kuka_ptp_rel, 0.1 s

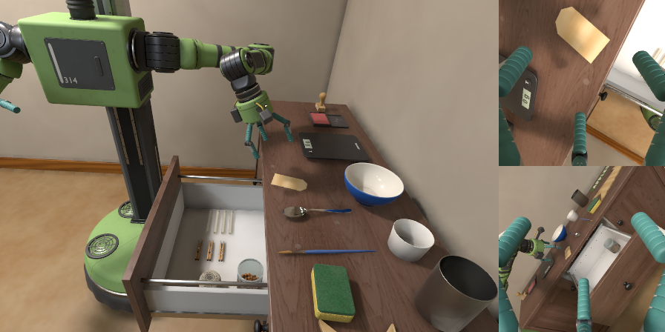R joints 27 32 -10 142 -108 60 16, 414 -29 503, 45 89 -8, 85 -45 -28, 102. L joints 104 119 -94 138 -117 101 59, 252 529 335, 13 45 -88, 71 -66 -23, 102. Torso joints 634. Camera 896 448 727, -81 3 -58, -1 100 6

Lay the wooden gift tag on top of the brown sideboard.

R: GRIP(102.0)
L: PTP_REL {A1 -0.09, A2 -0.05, A3 0.03, A4 -0.03, A5 0.01, A6 -0.04, A7 0.04}
L: GRIP(102.0)
